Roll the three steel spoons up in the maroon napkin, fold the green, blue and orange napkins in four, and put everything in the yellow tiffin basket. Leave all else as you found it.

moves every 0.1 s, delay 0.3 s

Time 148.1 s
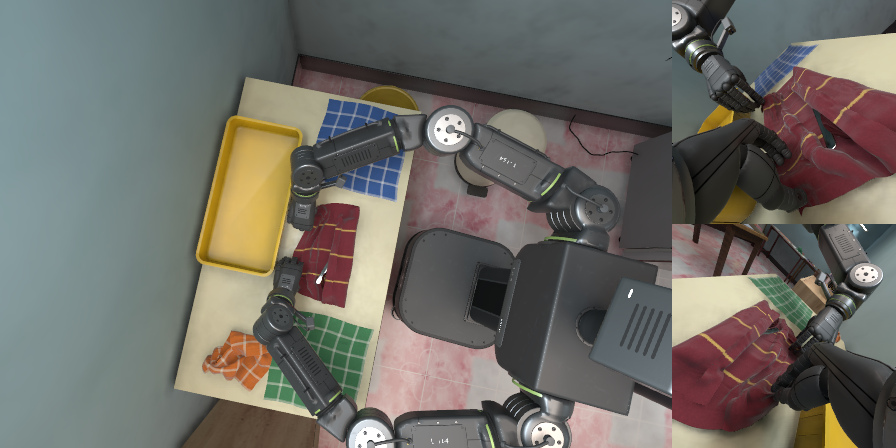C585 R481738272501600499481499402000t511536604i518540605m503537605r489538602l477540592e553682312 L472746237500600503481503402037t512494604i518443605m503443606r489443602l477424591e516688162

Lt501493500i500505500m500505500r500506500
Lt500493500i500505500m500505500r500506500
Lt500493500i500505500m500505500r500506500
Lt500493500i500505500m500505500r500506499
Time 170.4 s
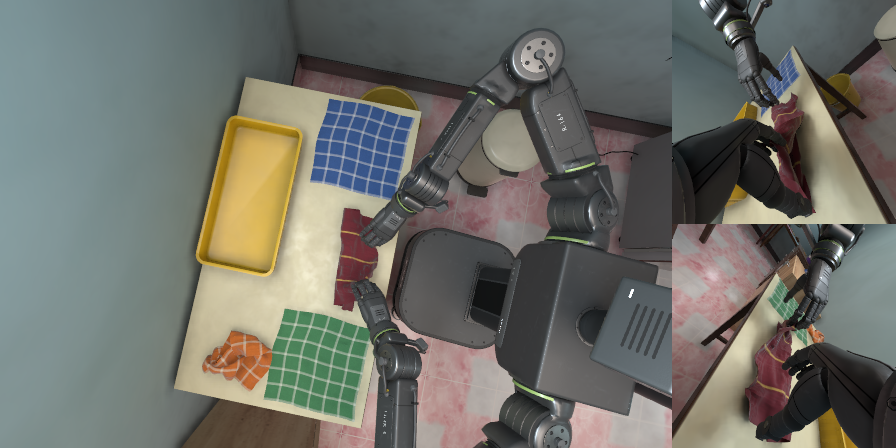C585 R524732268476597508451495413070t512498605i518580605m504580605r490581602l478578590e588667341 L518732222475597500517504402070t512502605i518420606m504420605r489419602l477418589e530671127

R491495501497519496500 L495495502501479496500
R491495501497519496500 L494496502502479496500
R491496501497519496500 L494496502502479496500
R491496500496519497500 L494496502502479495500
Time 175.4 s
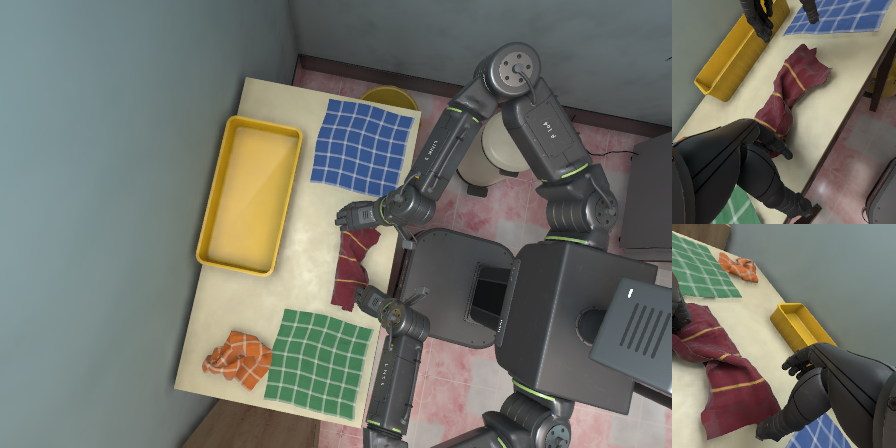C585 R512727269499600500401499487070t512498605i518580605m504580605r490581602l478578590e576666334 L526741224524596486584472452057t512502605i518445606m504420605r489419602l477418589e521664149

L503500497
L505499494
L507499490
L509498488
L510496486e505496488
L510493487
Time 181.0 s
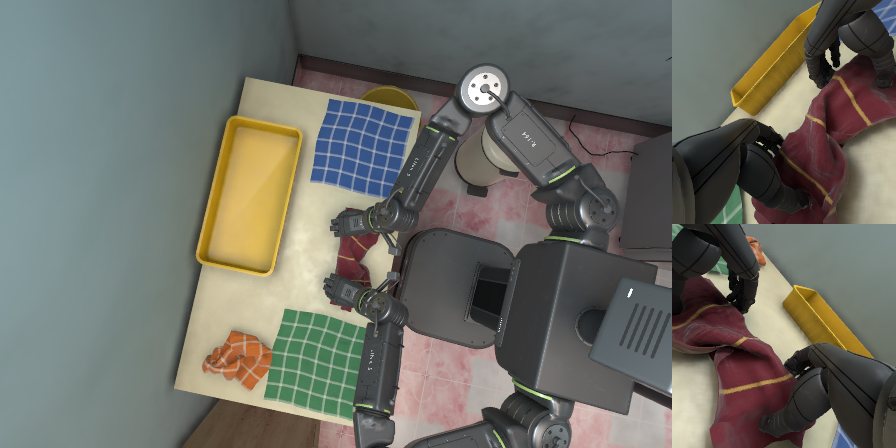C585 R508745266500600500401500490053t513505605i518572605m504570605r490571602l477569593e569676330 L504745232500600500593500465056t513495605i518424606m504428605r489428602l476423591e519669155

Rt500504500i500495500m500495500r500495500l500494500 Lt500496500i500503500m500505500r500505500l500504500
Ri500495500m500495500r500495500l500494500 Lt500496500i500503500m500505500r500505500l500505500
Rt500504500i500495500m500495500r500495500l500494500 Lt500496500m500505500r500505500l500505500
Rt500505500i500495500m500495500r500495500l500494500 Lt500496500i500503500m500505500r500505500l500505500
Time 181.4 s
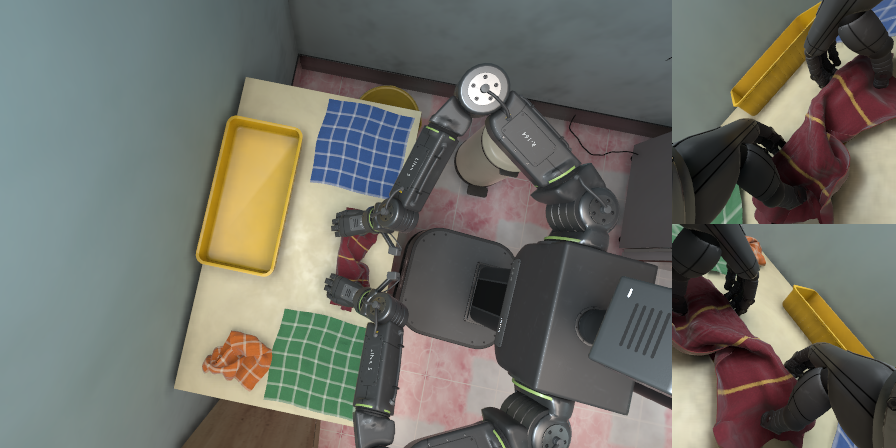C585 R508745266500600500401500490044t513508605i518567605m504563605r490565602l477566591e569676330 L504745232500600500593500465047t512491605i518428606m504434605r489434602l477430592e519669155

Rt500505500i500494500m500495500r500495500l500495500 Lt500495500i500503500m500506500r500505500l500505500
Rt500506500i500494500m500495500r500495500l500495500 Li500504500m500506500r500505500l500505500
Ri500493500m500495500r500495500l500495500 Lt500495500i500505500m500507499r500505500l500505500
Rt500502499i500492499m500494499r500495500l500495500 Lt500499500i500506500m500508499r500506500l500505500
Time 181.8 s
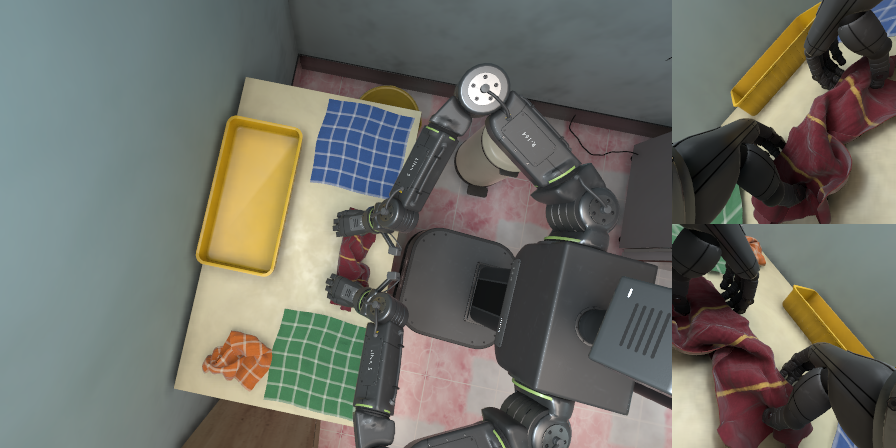C585 R508745266500600500401500490036t513512605i518562606m504558605r490558602l477558591e569676330 L504745232500600500593500464041t512489605i518431606m504438606r489440602l476437592e519669155

Ri500496499m500493499r500495500l500496500 Li500506500m500503499r500506500l501505500
Rm500493499r500495500l500496500 Li500507500r500507499l501505500
Rt500503500m500494499r500495500l500496500 Lt500498500i500507500r500507499l500505500
Rm500493499r500495500l500496500 Li500507499r501507499l500505500
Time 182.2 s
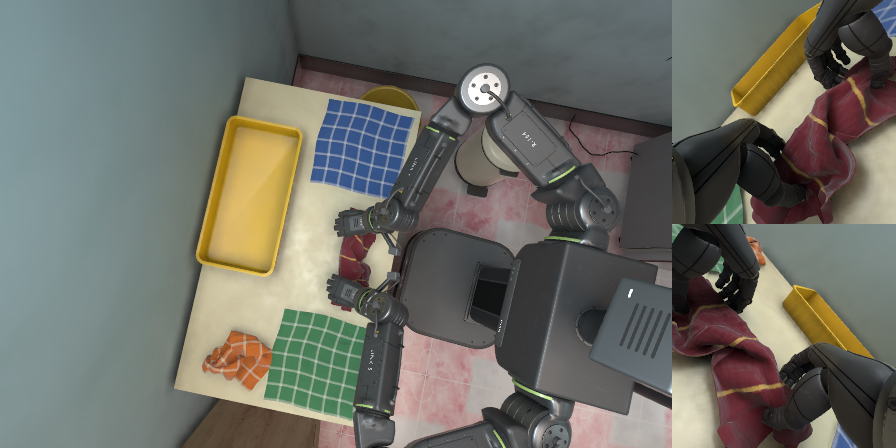C585 R508745266500600500401500490034t512510605i518559606m504554606r490552602l477552591e569676330 L504745232500600500593500464039t512491605i518437606m503442606r489444603l476443592e519669155

Rm500493499r500495500l500495500 Li500508499r501507499l500505500
Rm500492499r500494500l500495500 Lt500495500i500504499m500501500r501501499l500499500
Rm500493499r500494500l500495500 Lt501489499i500505498m500502499
Rm500492499r500495500l500495500 Lt501484499i500507498m500503499
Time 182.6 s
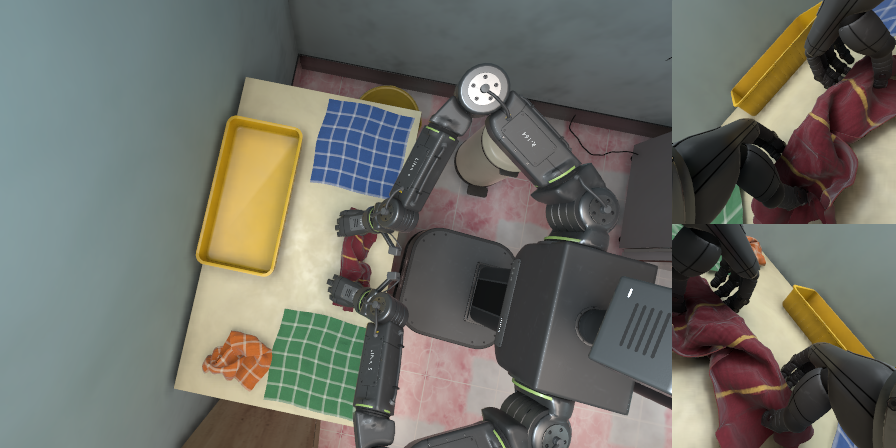C585 R508745266500600500401500490032t512509604i518558606m503550606r490546602l477547592e569676330 L504745232500600500593500465038t512494605i518443606m504443606r489450603l477449592e519669155

Rm500492498 Lt501483498i499509498m500504499
Rt500509500i500497500m500496498r500504499l500503500 Ll500501500
Rt501515499i500495499m501495497r500504499 Lt501484498i499510498r500503500
Rt501519497i500492498m501494496r500503500l500503500 Lt501484498m500505498l500502500
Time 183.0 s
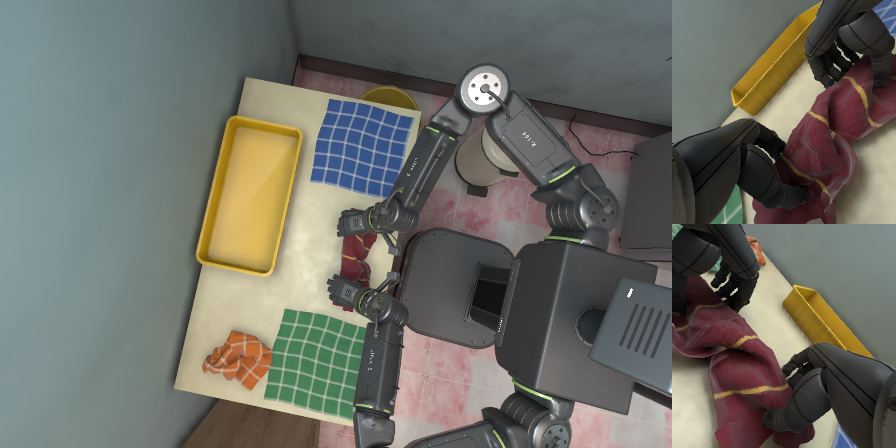C585 R508745266500600500401500490029t512509605i518557605m503545607r490540603l476541592e569676330 L504745232500600500594500465036t513492605i518443606m503443605r490449602l477448592e519669155

Rt501518497i500491498m501493497r500499500l500499500 Li500511497
Rt500513498i499493499m501494498l500499500
Rt500512498r500499500 Lm500505499
Rt500513498i500493498m500495498r500499500l500499500
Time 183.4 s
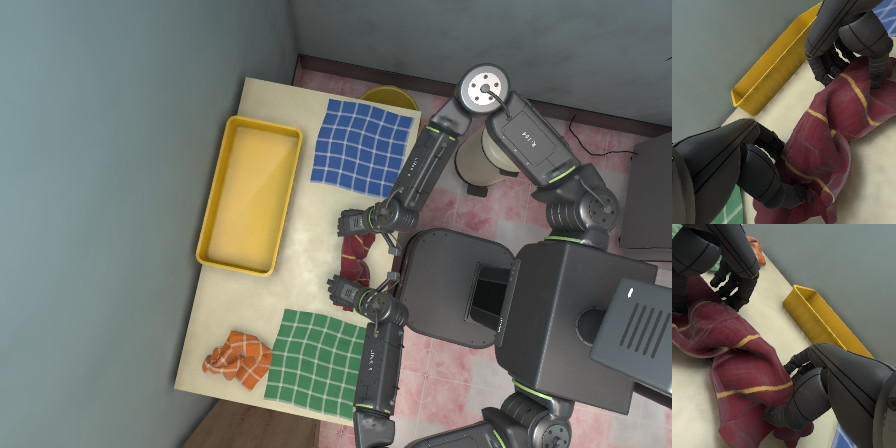C585 R508745266500600500401500490022t513514604i518556605m503543606r490543602l477544592e569676330 L504745232500600500594500465035t514491604i517443606m503443605r489449603l477449592e519669155

Rt501515498i500492498
hold
Ri500492498m501495498r500499500
Rt501515497i500491498m501495498r500498500l500498500
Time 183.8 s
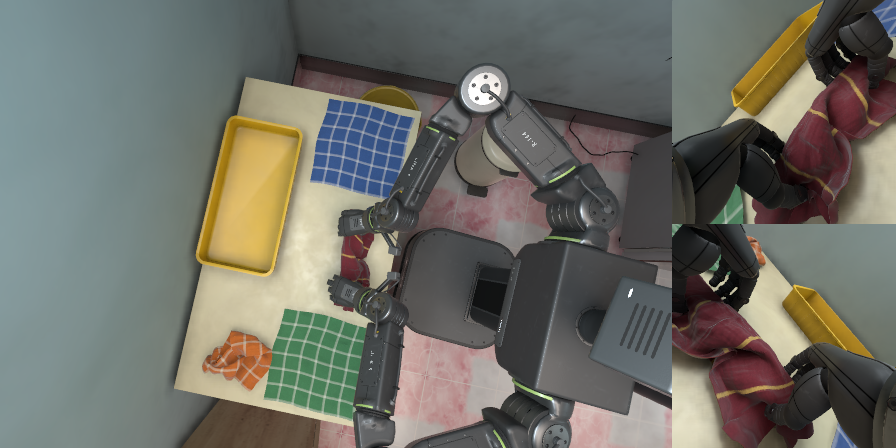C585 R508745266500600500401500490018t513517604i517555605m503540606r490541602l477543592e569676330 L504745232500600500594500465035t514492604i518443606m503444605r489449603l477450592e519669155

hold
Rt500515497
R500497499i500490498 L500498500
R499493499t500516497 L499494500
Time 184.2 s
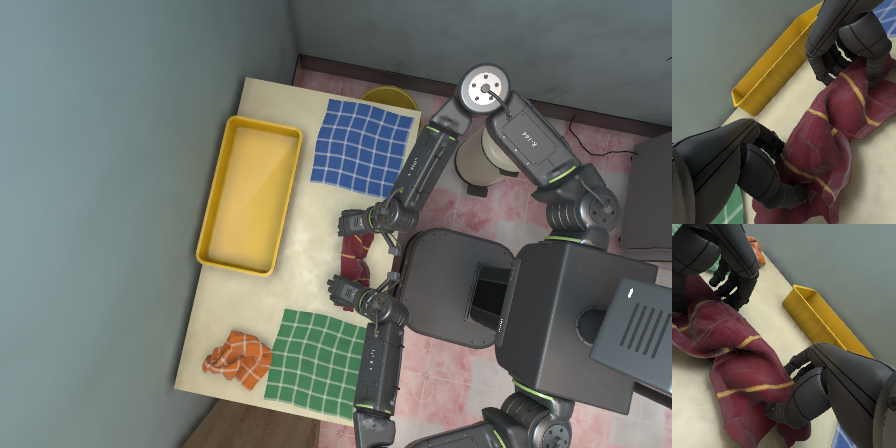C585 R508745266500600500401500490017t513517604i518555605m503539605r490540602l477541592e569676330 L504745232500600500594500465035t514492604i518443606m503444606r489449603l477450592e519669155

R497489500500499501500r500499500l500499500 L497489501
R496485501500500502500 L495485501501500502500
R494484502500500503500t501512497i499492498 L492483502502501504500
R492485503499501505500i499494499 L489484503502501505500t499486499i500509498
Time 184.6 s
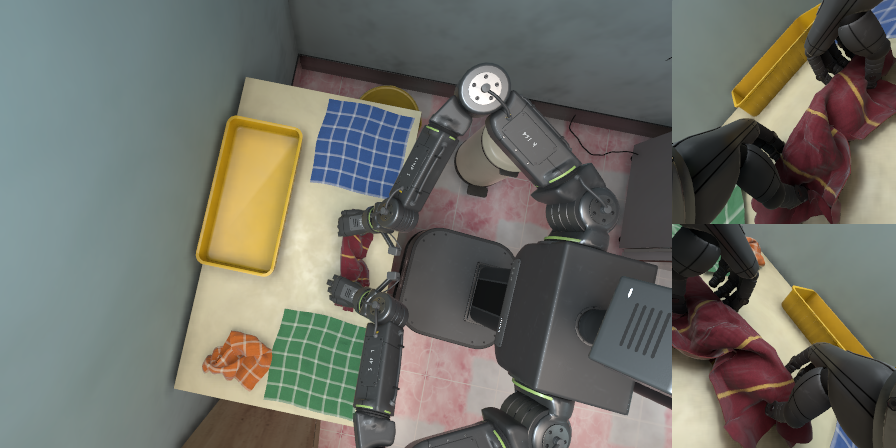C585 R507744266500600500401500490012t513520604i518553605m503537604r490539602l477540592e569676330 L504744232500600500594500465035t514491604i518443606m503444606r489449603l477450592e519668155

R489486503499500506500t500503500i500498500m501499500 L487485503502501506500t499487499m501504499
R488487503499501507500t499500500i501500500 L485487504503501506500t499486499
R487488504500501508500 L484488504503501507500t499484498i499510497m500505498
R487490504500501508500t499501500i500499500m500499500e500499500 L484490504503501507500t500483498i499511497r500503499e500499500
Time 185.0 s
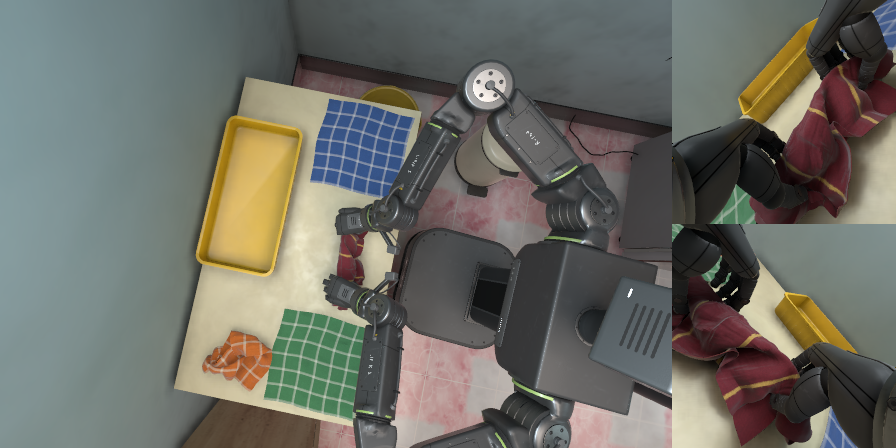C585 R505739267496600499401496490000t514529603i517546604m503536604r490538602l477540592e570674330 L501739233496600501593504464035t514491604i518443606m503444606r489449603l477450592e519666153

R486491504499501508500 L484492504503501508500e500499501
R485492504499501508500 L484493504503501508500e500499501
R485494505499501508500 L483494504503501508500
R485495505500501508500 L482494504503501507500
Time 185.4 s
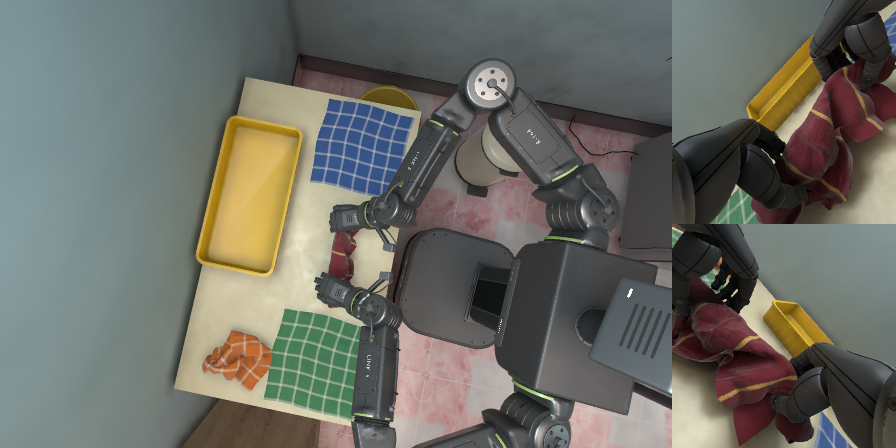C585 R500736268488599499401488491001t513528603i518546604m504537605r490538602l477540592e570674331 L495736234489599504592512463035t514491604i518444606m503444605r489449603l477450592e520666153

R485495505500501508500 L482495505503501507500
R485496504499502508500 L482496504503501507500
R486497504499502508500 L484497504503502506500
R487497504500502507500 L486497503503502505500l500501500
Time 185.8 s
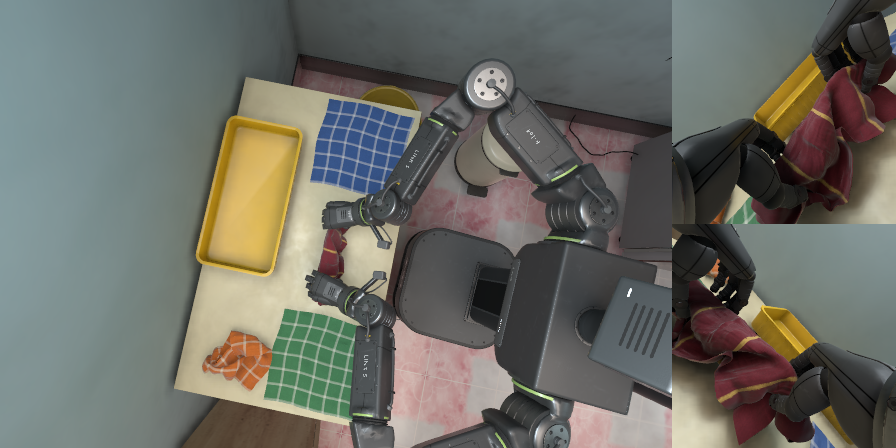C585 R495734270480598498402480492001t513528604i518545604m504537605r490538602l477540592e570675331 L489734236481598508590521462034t514491604i518444606m503445605r489449603l477450592e520666153

R490497503500501506500 L489497503502501504500
R493498502 L492497502502500504500m501504499
R496498501 Li500509498r500503499
Lt500485498
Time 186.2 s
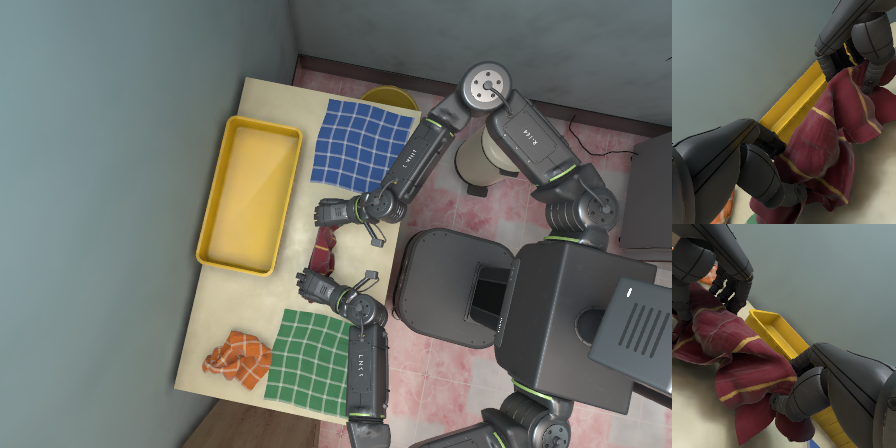C585 R489733271472596498404472494001t513528604i518545604m504537605r490538602l477540592e570677331 L483733237474596511588528461030t514489604i518446605m503446605r489450603l476450592e519668153

R500499500500500501500 Lm500504499
Ll500501500
Lt500484498
Li499509497
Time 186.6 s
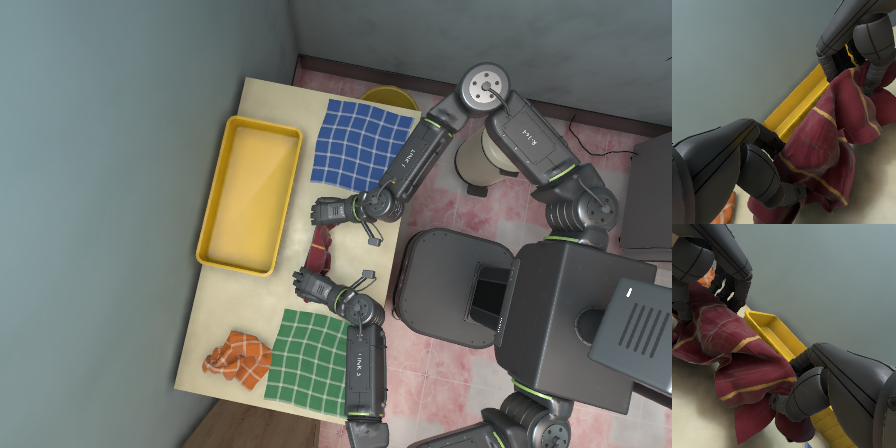C585 R488733272469595498405469495001t513528604i518545604m504537605r490538602l477540592e570678331 L481732238472595512587531462029t513489604i518446606m504446605r489451603l476451592e519669153

hold
R502501499 L501501499
R503503499 L503503499i499509498
R505507498e498502498 L505506498
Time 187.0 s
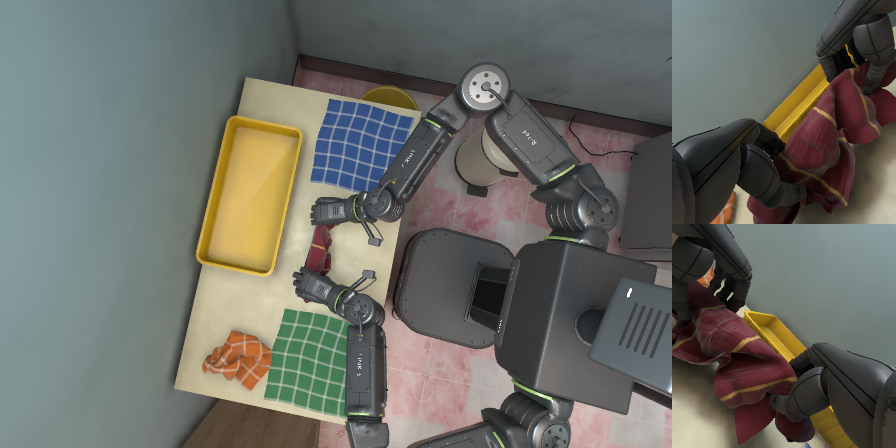C585 R488733272469595498405469495001t513528604i518545604m504537605r490538602l477540592e570678331 L481732238472595512587531462029t513489604i518447606m503447605r489451602l476452592e519669153

R506511498 L508509498e499503500
R509512497 L510510497m500504499r501503500
R511511497 L512509497l501501500
R514510497 L514508496
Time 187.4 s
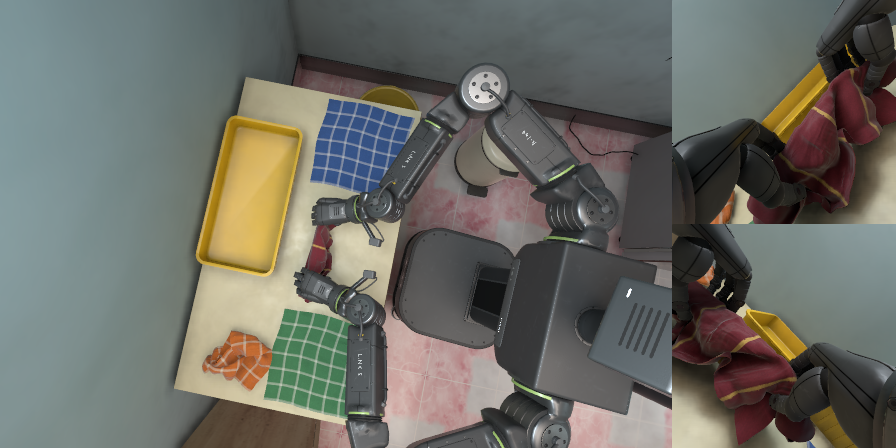C585 R488734272469595498405469495001t513528604i518545604m504537605r490538602l477540592e570679331 L482734237472595512587531462029t513489604i518447606m503447605r489451602l476452592e519670153

R515508496 L516507496i500510497
R516507496 L516506495
R517506495 L517505495500501499500r500503499
R517505495500500499500 L516504495t500483498
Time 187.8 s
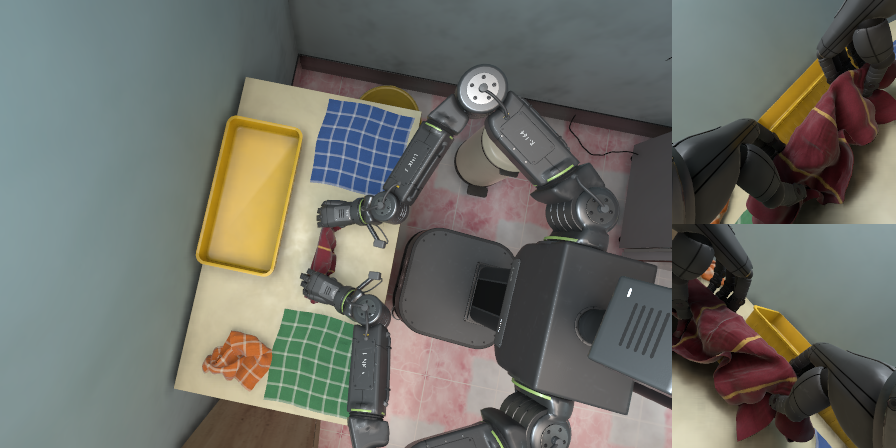C585 R492738271469595498405469495001t513528604i518545604m504537605r490538602l477540592e570681332 L486737237471595512587531462029t513489604i518447606m503447605r489452603l477452592e519671153

R517504495 L517504496
R517504496500500498500 L517504496499500498500e500500502
R517504496 L517504496e500500502
R517504496500500498500 L516504496499500498500e500499502
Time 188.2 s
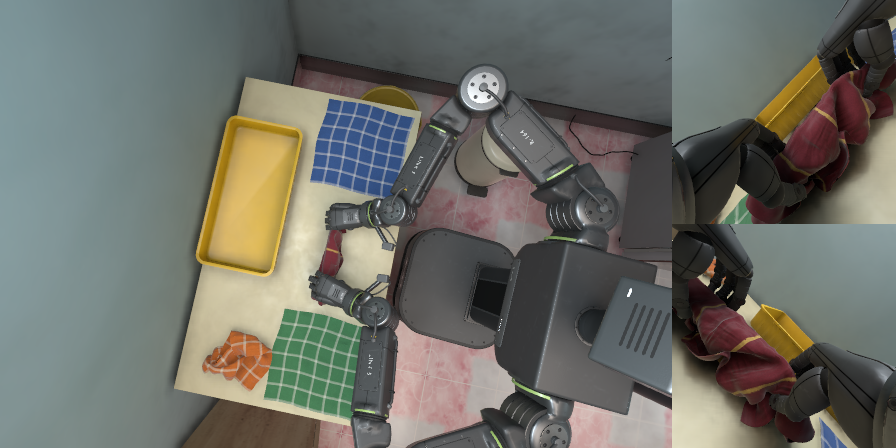C585 R497740269469595498405469495001t513528604i518545604m504537605r490538602l477540592e572683333 L491739235472595512587531462029t513489604i518447606m503448605r489452603l477453592e519673151

R517504495500500497500 L516504495499500497500
R517504495500500496500 L516504495498500496500
R517505495501500494500 L516505495498500495500r501504498
R515504495501500494500 L515505496497500494500m501504499
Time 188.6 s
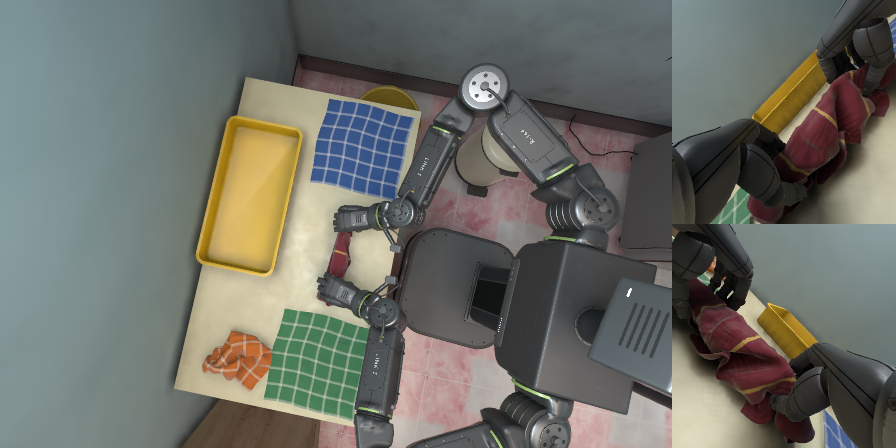C585 R502742268471596498404471495001t513528604i518545604m504537605r490538602l477540592e573684334 L496741234474596511588529461029t514489605i518447606m503447605r489452603l477453592e519673151

R514504495501500493500e496494498 L514504497497500494500
R511502496500500494500 L512504497498500494500r500502499
R509502497500500495500 L509503498498500495500m500503499l500501500
R507501498500500496500 L506503498
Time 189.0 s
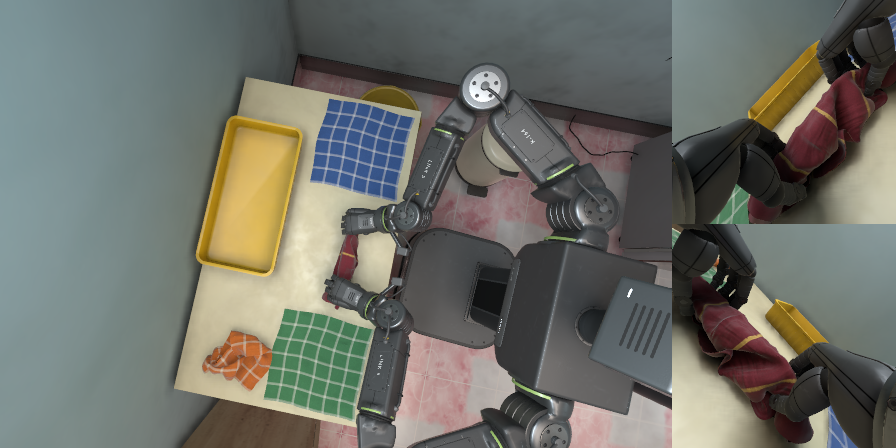C585 R507743267476597498403476495001t513527604i518545604m504537605r490538602l477540592e573684334 L500742233478597510589524461028t513489605i518448606m503448605r489452602l477453592e519673151

L504502499
hold
Lr501502500
Rm500499499 Li499508498
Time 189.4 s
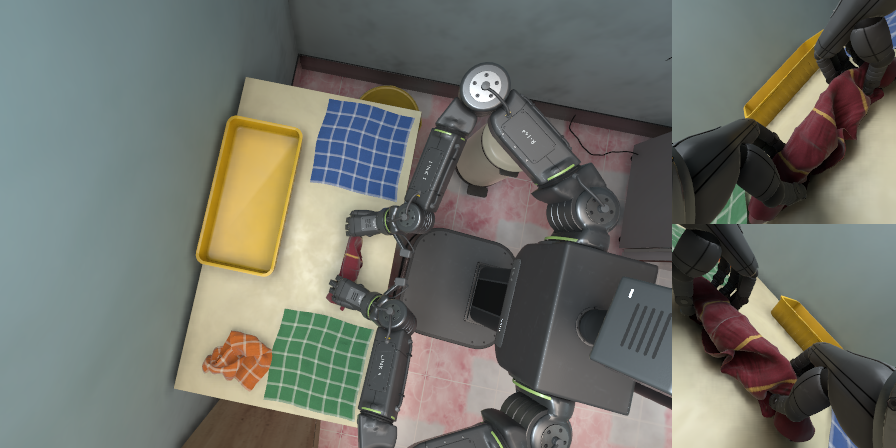C585 R510744266482598499402482495001t513528604i518546605m504537605r490538602l477540592e572682333 L504743232483598507590518460027t514489605i518449605m504448605r489452602l477453592e519672151

Lm500504499
Lt500483497
hold
hold
Lr500503499
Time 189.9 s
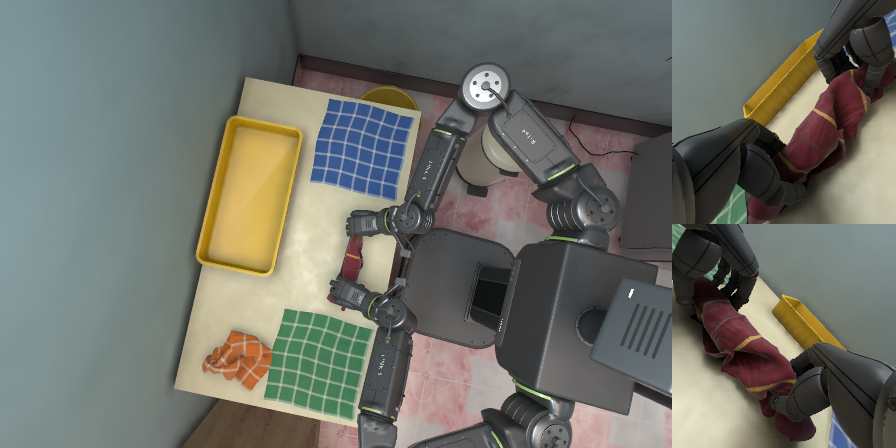C585 R510744266483599499402483495001t513528604i518546605m504537605r490538602l477540592e572682333 L504743232484598507590518460027t514488605i518449605m503448605r490451603l477454592e519672151

Li499508498
hold
hold
Li500509498l500501500
hold
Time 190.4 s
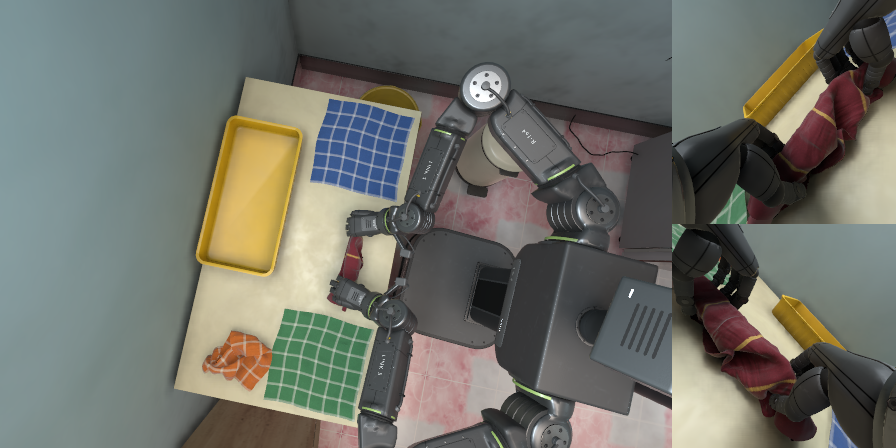C585 R510744266483599499402483495001t513528604i518546605m504537605r490538602l477540592e572682333 L504743232484598507590518460026t514488605i517449605m503448605r489452603l477453592e519672151

hold
Lt500482497m500505498
hold
hold
hold
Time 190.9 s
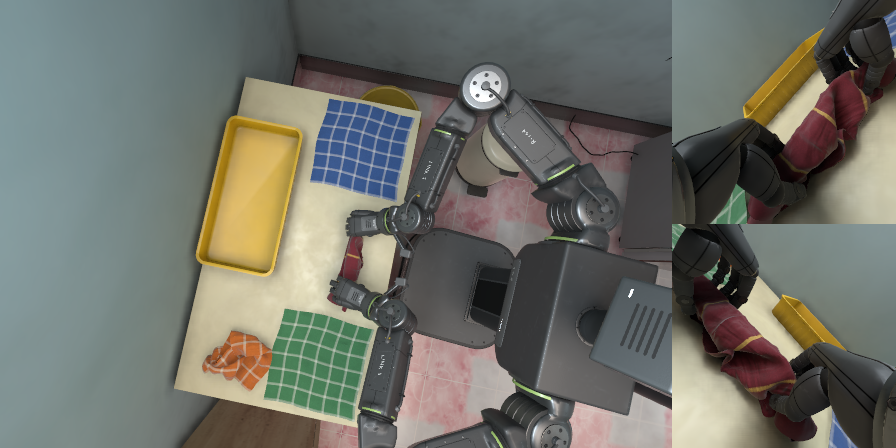C585 R510744266483599499402483495001t513528604i518546605m504537605r490538602l477540592e572682333 L504743232484598507590518460026t514488605i518450606m503448605r489452603l477454592e519672151

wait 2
Rt500499500i500503501m499504501r499505502l498504501 L501502499t500486498i500504498m500501499r500499500l499497501
R500500499t500487501i500516502m499520503r498520503l496517503 Lt499497500i500490501m500489501r500490501l498486502
Rt500476501i500524502m499534503r499531502l499533500 L501502499500500499500t499508501i500477501m500477501r500474500l498474500
Rt500475500i500525500m501532499r500531499l501530498 Lt499513500l500475498
R500499500500500499500i500519499m501518498r501519498l504522496 L500500500499500499500t499513499i500478498m500485499r501485499l503483497
R501499500m501511497r502509498 L501499500499500499500t500506499i500490498m500492499r500491499l502490497
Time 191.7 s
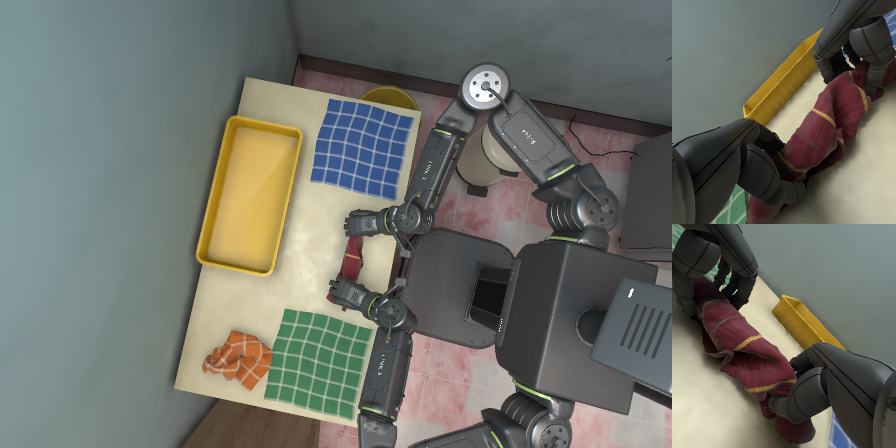C585 R510744266483599499402483495019t513521604i518555606m503549607r488550605l473550594e572682333 L504743232484598507590518460030t513487605i518445606m503442606r489445604l475445594e519672151

Rr501506499l501505498
R501500500500500499500 L501499500500500499500
Rl500501499 L501499499500500499500
R500499500500500498500 L501499499500500498500
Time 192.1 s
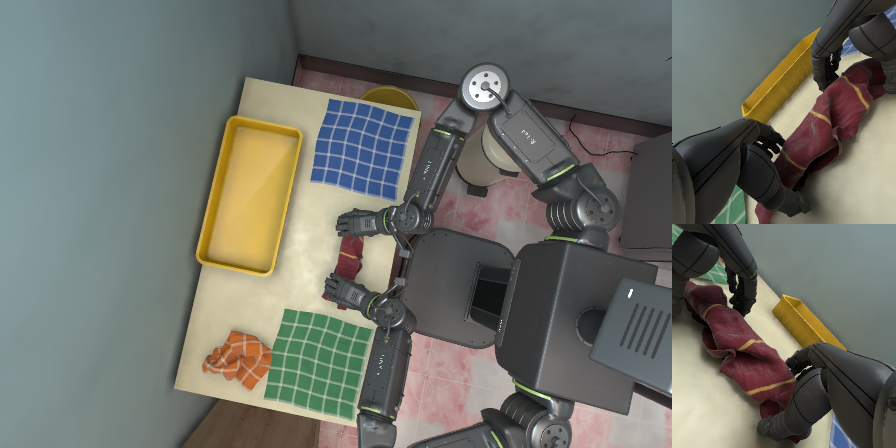C585 R510744266484599499401484495064t513500604i518578606m503576606r489575603l476579590e572682333 L504744232485599506590516460065t513500604i518421605m503422606r490423603l476422591e519672152

hold
L501499500499500499500
R501500500500500499500
L501499500499500499500
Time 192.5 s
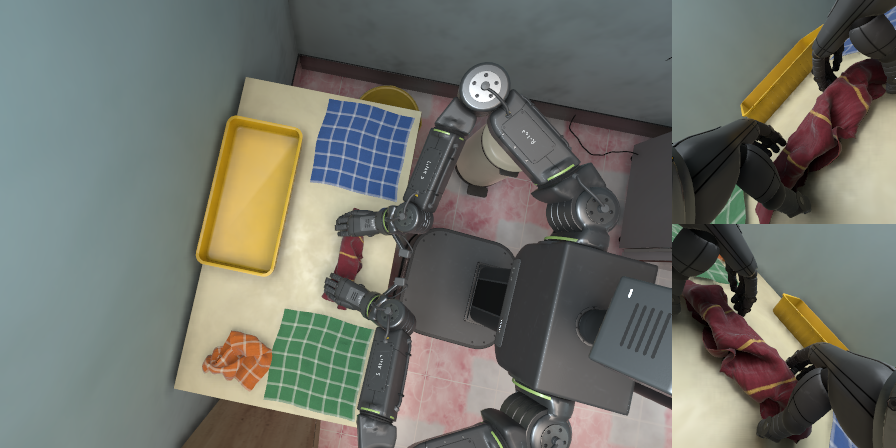C585 R510744266485599499401485495066t513500604i518579606m504578605r489579603l477577591e572682333 L504744232487599506590515460066t513500604i518421605m503421605r489421602l476420590e519672151

R501500500501500499500
R500499499501500499500 L501499500500500499500
R500499499 L501499499500500499500
R500499499500500499500
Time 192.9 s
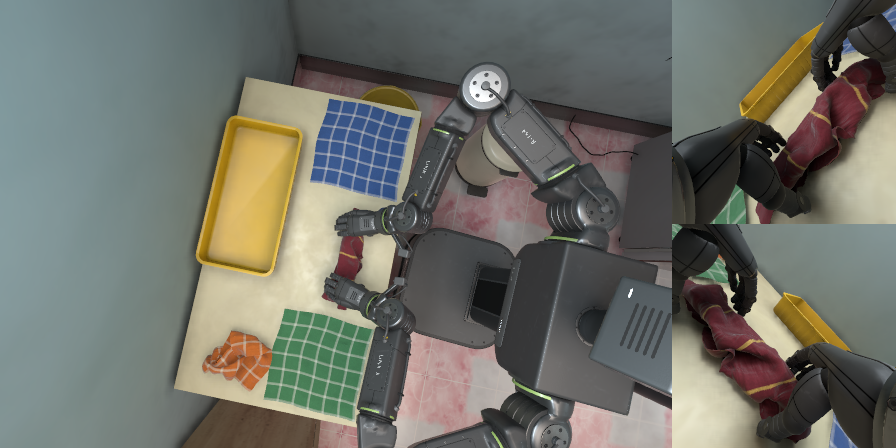C585 R510744266486599499401486495066t513500604i518579606m504578605r489579603l477577591e572681333 L504743232488599505591513460066t513500604i518421605m503421605r489421602l476420590e519672152

L501499499499500499500
R501500500500500498500 L501499500
L501499500499500499500
hold
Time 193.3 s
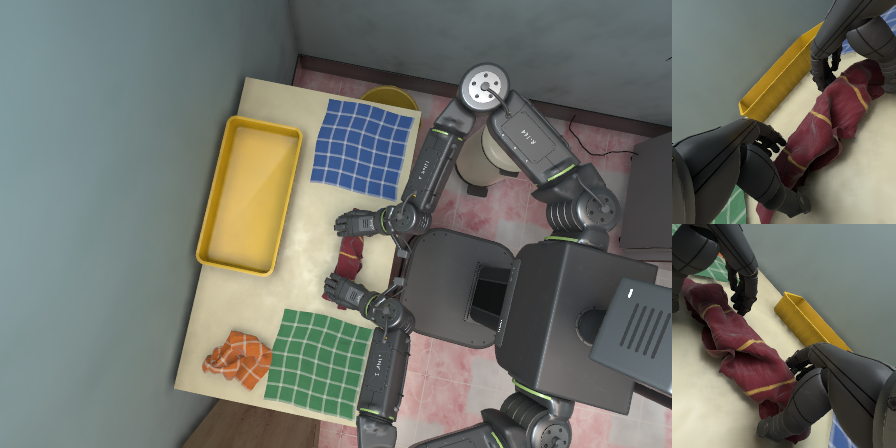C585 R510744266487599499401487495066t513500604i518579606m504578605r489579603l477577591e571681332 L504743232489599505591512460066t513500604i518421605m503421605r489421602l476420590e519671151

hold
hold
hold
R501490500500500499500 L500490499500500498500
